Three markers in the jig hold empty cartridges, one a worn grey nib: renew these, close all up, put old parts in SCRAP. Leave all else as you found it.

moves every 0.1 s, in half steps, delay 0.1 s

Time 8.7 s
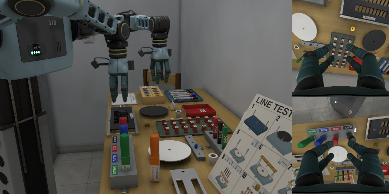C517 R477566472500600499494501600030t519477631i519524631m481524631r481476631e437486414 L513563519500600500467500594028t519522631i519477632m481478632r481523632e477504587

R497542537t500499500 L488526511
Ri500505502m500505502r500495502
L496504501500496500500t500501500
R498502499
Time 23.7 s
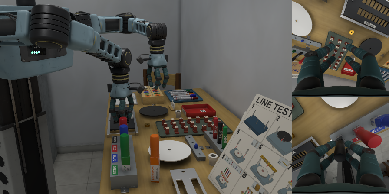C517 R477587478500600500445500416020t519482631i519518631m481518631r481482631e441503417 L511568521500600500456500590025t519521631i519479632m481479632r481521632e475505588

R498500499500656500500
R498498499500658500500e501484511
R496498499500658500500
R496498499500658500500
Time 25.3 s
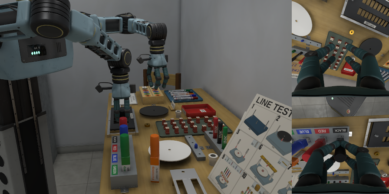C517 R477587478500600500492500600000t519493632i519507632m481508632r481492632e441496420 L511568521500600500456500590025t519521631i519479632m481479632r481521632e475505588

Rt500534471i500454449m500454450r500545451
R496498499500486500500t500537467i500452441m500452442r500547443
R496498499500444500500m500453443
R496498499500400500500t499535469
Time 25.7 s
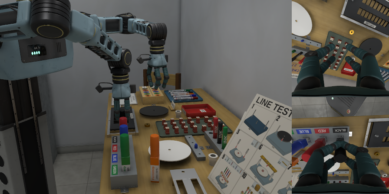C517 R477587478500600500488500599000t519497629i519505631m481504630r481496630e441497420 L511568521500600500456500590025t519521631i519479632m481479632r481521632e475505588

R496498499500366500500
R498498499501352498500
R498498499501346498500
R498498499501344498500t500532472r500546444
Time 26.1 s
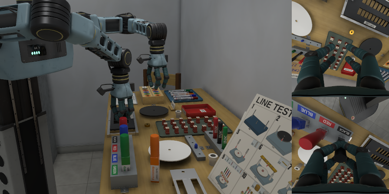C517 R477587479500600500429500571000t519500627i519505631m481504630r481496630e441499419 L511568521500600500456500590025t519521631i519479632m481479632r481521632e475505588

R496500499498342499500t500531473i500452441
R496500499498342499500
R496500499498342499500
R498498499501342498500t499531473
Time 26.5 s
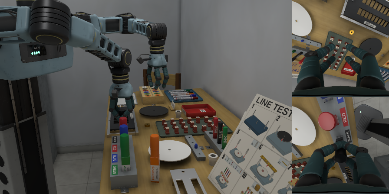C517 R477587478500600500400500495000t519500627i519506631m481504630r481496630e441502418 L511568521500600500456500590025t519521631i519479632m481479632r481521632e475505588

R498498499501342498500i500451440
R496498499501342498500
R496498499500342500500
R498498499500342500500i500451439
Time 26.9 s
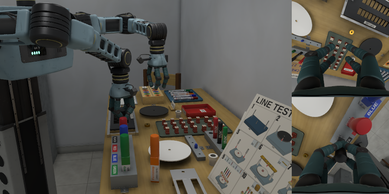C517 R477587478500600500437500423000t519500627i519506632m481504630r481496630e441503417 L511568521500600500456500590025t519521631i519479632m481479632r481521632e475505588

R498498499500342500500
R498500499500342500500e500506500
R496500499500342500500
R496500499501342498500
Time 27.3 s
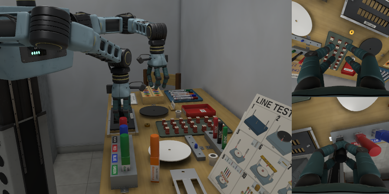C517 R477587478500600500515500401000t519500627i519506632m481504630r481496630e441505416 L511568521500600500456500590025t519521631i519479632m481479632r481521632e475505588

R496498499501342498500
R498498499501342498500
R498498499500342500500
R498498499500342500500
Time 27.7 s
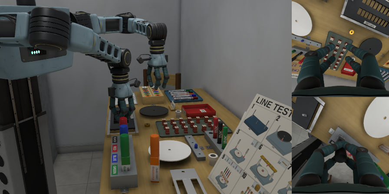C517 R477587478500600500583500445000t519500627i519506632m481504630r481496630e441505416 L511568521500600500456500590025t519521631i519479632m481479632r481521632e475505588

R496500499500342500500
R496500499498356499500t499530475i500451442m500454447r500546447
R496500499498398499500t499518487i500461465m500465469r500535469
R496498499500442500500t499497500i500490491m500493493r500507493
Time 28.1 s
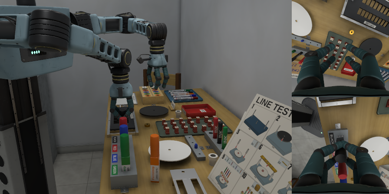C517 R477587479500600500598500522000t519500627i519506632m481504630r481496630e441506416 L511568521500600500456500590025t519521631i519479632m481479632r481521632e475505588

R498498499500476500500t500483504i500510499m500513501r500487501
Rt500483505i500513500m500515502r500486502
Rt500483504i500515502m500516503r500485503
Rt500492502i500511502m500513503
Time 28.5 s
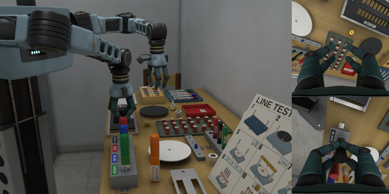C517 R477587478500600500593500538011t519485630i519513630m481512630r481487630e441507416 L511568521500600500456500590025t519521631i519479632m481479632r481521632e475505588

Rt500498501r500496501
R496500499500514500500t500501500i500501500m500502500r500499500
R496500499500556500500m500498500
R496500499500600500500i500498500
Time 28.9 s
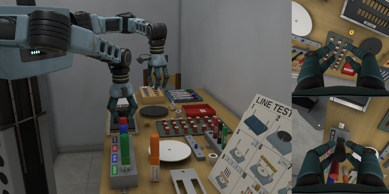C517 R477587479500600500594500535022t519481631i519520631m481520631r481481631e441507416 L511568521500600500456500590025t519521631i519479632m481479632r481521632e475505588

R496498499500634500500i500498500e501492502
R498498499500648500500
R498498499500654500500
R496500499500656500500
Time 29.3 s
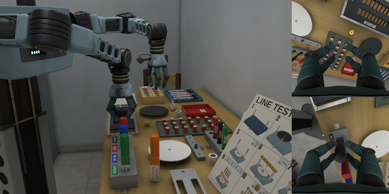C517 R477587479500600500595500470020t519482631i519518631m481518631r481482631e441505416 L511568521500600500456500590025t519521631i519479632m481479632r481521632e475505588

R496500499500658500500
R496500499501658498500
R498498499501658498500
R498498499501658498500e501492504
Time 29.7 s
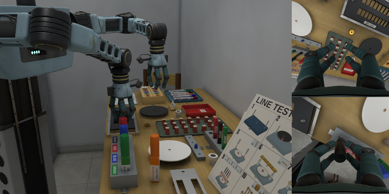C517 R477587478500600500541500409019t519482631i519518631m481518631r481482631e441505416 L511568521500600500456500590025t519521631i519479632m481479632r481521632e475505588

R498498499500658500500
R496498499500658500500
R496498499502658501500
R496500499502658501500e501490504
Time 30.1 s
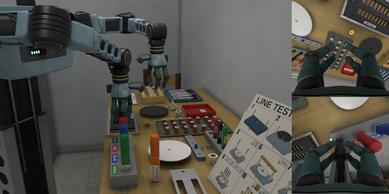C517 R477587479500600500460500408019t519482631i519518631m481518631r481482631e441503417 L511568521500600500456500590025t519521631i519479632m481479632r481521632e475505588

R496500499500658500500
R498500499500658500500
R498498499500658500500
R498498499500658500500
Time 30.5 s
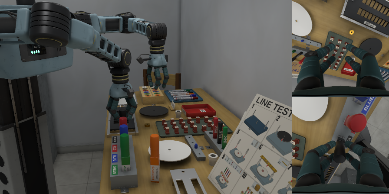C517 R477587478500600500405500468019t519482631i519518631m481518631r481482631e441502417 L511568521500600500456500590025t519521631i519479632m481479632r481521632e475505588

R496498499500658500500
R496500499500658500500e501486511
R496498499500658500500
R498498499502656501500t500505500i500495500m500494500r500504500
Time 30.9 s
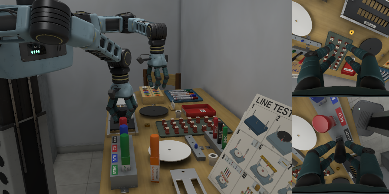C517 R477587478500600500413500549019t519482631i519518631m481518631r481482631e441500419 L511568521500600500456500590025t519521631i519479632m481479632r481521632e475505588

R498498499502658501500
R498500499502644501500i500495500m500494500r500504500
R496500499500602500500t500505500i500495500m500494500r500504500
R496498499500558500500t500505500i500495500m500494500r500504500
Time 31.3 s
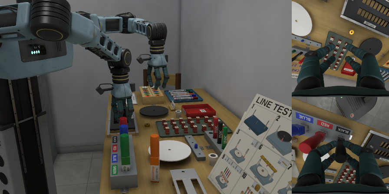C517 R477587478500600500475500597010t519487631i519513631m481513631r481485631e441498420 L511568521500600500456500590025t519521631i519479632m481479632r481521632e475505588

R496498499i500495500m500494500r500504500
Rt500505500i500495500m500494500r500504500
Rt500505500i500495500r500504500
Ri500496500r500504500
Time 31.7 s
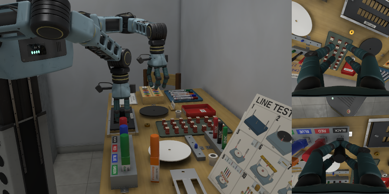C517 R477587478500600500492500600000t519492631i519508631m481507632r481489631e441497420 L511568521500600500456500590025t519521631i519479632m481479632r481521632e475505588

R498500499500486500500t500503499i500496498m500495498r500503499
R498500499500444500500t500519488i500471481m500470480r500527483
R498500499500400500500t499531475i500456458m500455456r500543461
R498498499500366500500t499538466i500451441m500452440r500548445
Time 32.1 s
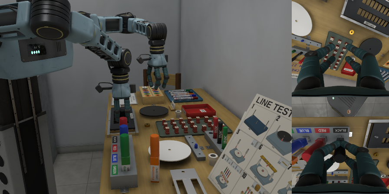C517 R477587478500600500478500598000t519495630i519506631m481502630r481494630e441498419 L511568521500600500456500590025t519521631i519479632m481479632r481521632e475505588

R496498499500350500500t499534469i500454444m500455443r500545448
R496498499501344498500t499532471
R496498499501342498500t499531472i500453442
R496498499501342498500t499531473
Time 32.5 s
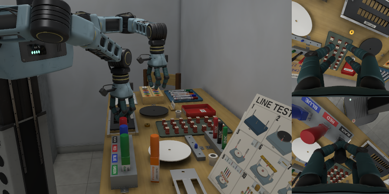C517 R477587479500600500416500555000t519500627i519505631m481501630r481495629e441500418 L511568521500600500456500590025t519521631i519479632m481479632r481521632e475505588

R496498499498342499500
R498500499498342499500r500544450
R498500499499342498500
R498500499500342500500i500452441r500543450
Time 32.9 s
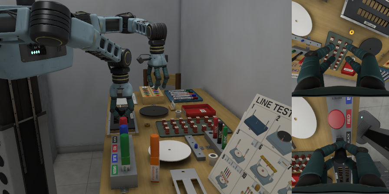C517 R477587478500600500403500474000t519500627i519506631m481502631r481497628e441502417 L511568521500600500456500590025t519521631i519479632m481479632r481521632e475505588

R496498499501342498500m500454441
R496498499500342500500
R496498499501342498500
R496498499500344500500i500451440
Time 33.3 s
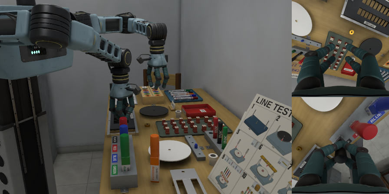C517 R477587479500600500454500411000t519500627i519506632m481503631r481496628e441504417 L511568521500600500456500590025t519521631i519479632m481479632r481521632e475505588

R498500499500342500500
R498500499500342500500
R498498499501342498500
R498498499501342498500m500453440
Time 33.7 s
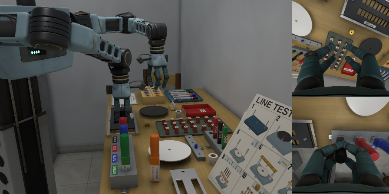C517 R477587479500600500535500406000t519500627i519506632m481503631r481496628e441505416 L511568521500600500456500590025t519521631i519479632m481479632r481521632e475505588

R496498499501342498500
R496500499500342500500m500453439
R496500499500342500500e501500502
R498500499500342500500
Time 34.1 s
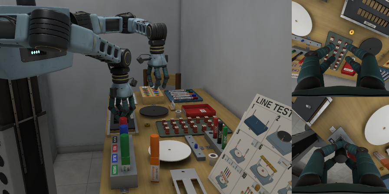C517 R477587478500600500593500463000t519500627i519506632m481504632r481496628e441506416 L511568521500600500456500590025t519521631i519479632m481479632r481521632e475505588

R498498499500342500500
R498498499500342500500r500542452
R496494499500356500500r500541453
R496482499500398500500
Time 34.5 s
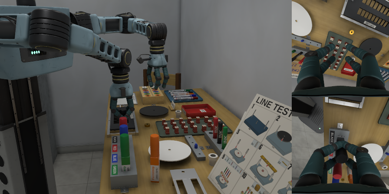C517 R477587479500600500590500544000t519500627i519506632m481504631r481498627e441506416 L511568521500600500456500590025t519521631i519479632m481479632r481521632e475505588

R496470499
R498460499
R498462499500492500500
R498472499
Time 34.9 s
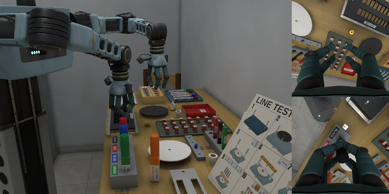C517 R477583479500600500570500572000t519500627i519506632m481504632r481498627e441504415 L511568521500600500456500590025t519521631i519479632m481479632r481521632e475505588

hold
hold
R496498499
hold
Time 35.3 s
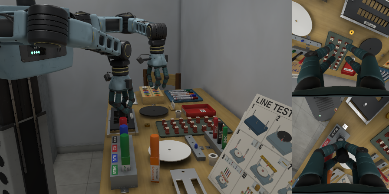C517 R477580479500600500569500572000t519500627i519506632m481505632r481499627e440503415 L511568521500600500456500590025t519521631i519479632m481479632r481521632e475505588

hold
R496474499
R499448496501502498500
R507430477501512498500
R517428453500524500500 L495500496
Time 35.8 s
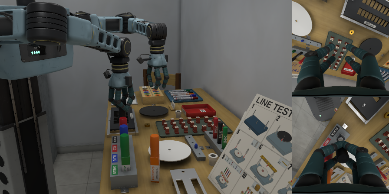C517 R477575478500600500570499571000t519500627i519506632m481505632r481499627e440500413 L511568521500600500456500590025t519521631i519479632m481479632r481521632e475505588

R526446428500538500500 L484500483
R534468410500546500500 L471504464
R537486400500550500500 L452506437
R538494397500552500500 L436508416e543484455
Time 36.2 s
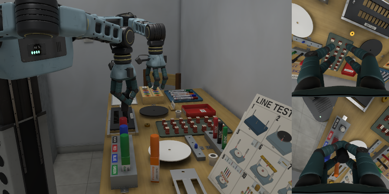C517 R482568466500600501584499555000t519500627i519506632m481505632r481499627e437497405 L508568517500600500456500590025t519521631i519479632m481479632r481521632e477505586

R538498395500554500500 L424510401
R538498397498554499500 L417510395
R538500397498554499500 L416512393
R539498401498552499500e483500472 L414512392
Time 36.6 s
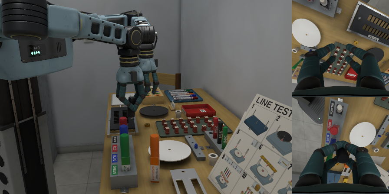C517 R489568450500600500596500529000t519500627i519506632m481505632r481499627e433498399 L497570501501600501456499590025t519521631i519479632m481479632r481521632e486502576

R533500414500546500500e489500480 L412514391498500501500
R525498432500536500500 L415518395
R513500456 L427536411
L443556432
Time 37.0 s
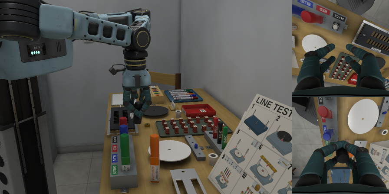C517 R494568438500600501600500508000t519500627i519506632m481505632r481499627e432497395 L485573485501600501456499590025t519521631i519479632m481479632r481521632e495501559

L464564460
L481562480e511520466
L492542493e505516485
L496524499e502508494
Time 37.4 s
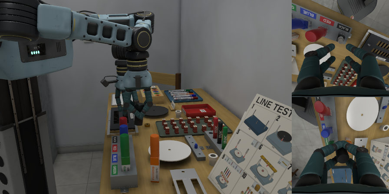C517 R494568437500600500600500506000t519500627i519506632m481505632r481499627e431497395 L481582480500600500456500590025t519521631i519479632m481479632r481521632e498504551

Le501504498
hold
hold
hold
R498498499 L499516502
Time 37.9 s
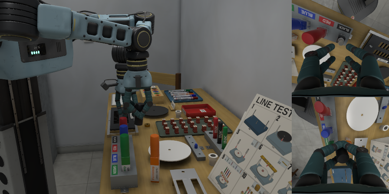C517 R494568437500600500600500506000t519500627i519506632m481505632r481499627e431497395 L481584480500600500456500590025t519521631i519479632m481479632r481521632e498505551

L501534502
L501548502
L501550502
L499536502
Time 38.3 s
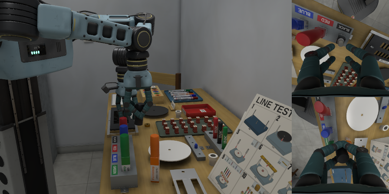C517 R494568437500600500600500506000t519500627i519506632m481505632r481499627e432497395 L481589481500600500456500590025t519521631i519479632m481479632r481521632e498508550

hold
hold
Lt500495500i500506500m500506500r500494500
L498500499
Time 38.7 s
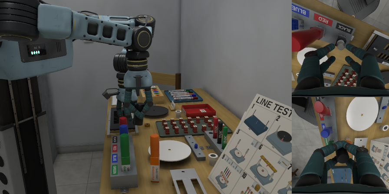C517 R494568437500600500600500506000t519500627i519506632m481505632r481499627e432497395 L481592481500600500456500590025t519521631i519479632m481479632r481521632e498509550

Lt500495500i500506500m500506500r500494500
Lt500495500i500506500m500506500r500494500
Lt500497499i500505498m500505498r500495498
Lt500492497i500513495m500513495r500487495
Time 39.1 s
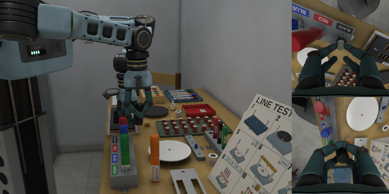C517 R494568437500600500600500506000t519500627i519506632m481505632r481499627e432497395 L482592481500600500456500590014t519515631i519485632m481486632r481514632e498509550

Lt500487494i500522489m500520490r500480490
Lt500485493i500524488m500520489r500480489
Lt500484493i500524488m500516491r500484491
hold
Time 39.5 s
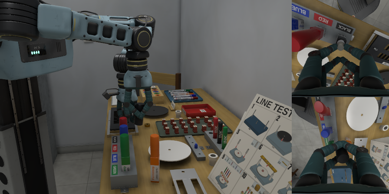C517 R494568437500600500600500506000t519500627i519506632m481505632r481499627e432497395 L482592481500600500456500590010t519513630i519487631m481495628r481505628e498509550

Lt500485494
hold
L496496501
L496476501
L498452499
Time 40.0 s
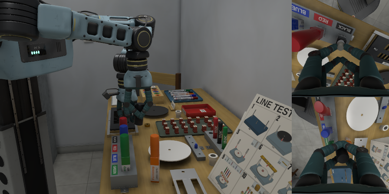C517 R494568437500600500600500506000t519500627i519506632m481505632r481499627e432497395 L481592481500600500456500590010t519513630i519487631m481495628r481505628e498509550

L498422499
L498402499e496452513
L496386499e495448517
L498382501e493450517
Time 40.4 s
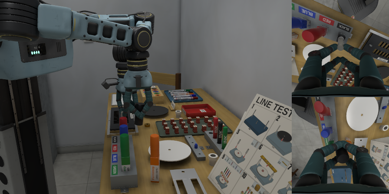C517 R494568437500600500600500506000t519500627i519506632m481505632r481499627e432497395 L482579481500600500455501590010t519513630i519487631m481495628r481505628e497503553

L505380512502500499500e489454524
L517386526504502495500e484456539
L536402553505502489500
L556422576507502483500
